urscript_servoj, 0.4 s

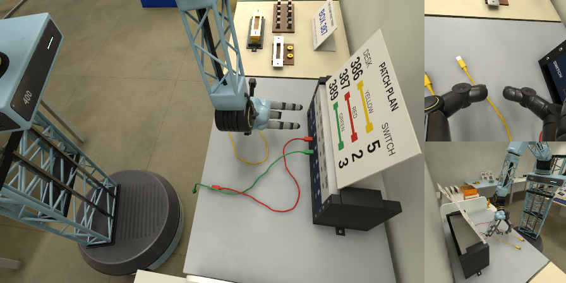R joints 2 63 -11 107 -73 -49 96, 752 48 946, 40 57 -72, 88 -45 14, 22, tips 0 -23 158, 30 123 158, 0 22 160, -30 125 157. Torso joints 758. Camera 586 -493 1625, -2 55 -83, 99 -11 -9
servoj([0.0263, 1.1066, -0.1909, 1.8635, -1.2700, -0.8610, 1.6833])
rq_move(218)
set_thumb([0.000, -0.023, 0.158])
set_index([0.030, 0.123, 0.158])
set_middle([0.000, 0.022, 0.160])
set_ring([-0.030, 0.125, 0.157])
set_torso([0.758])

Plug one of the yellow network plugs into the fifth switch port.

servoj([-0.0049, 1.1691, -0.2300, 1.7072, -1.6692, -0.9903, 1.7045])
set_index([0.030, 0.126, 0.156])
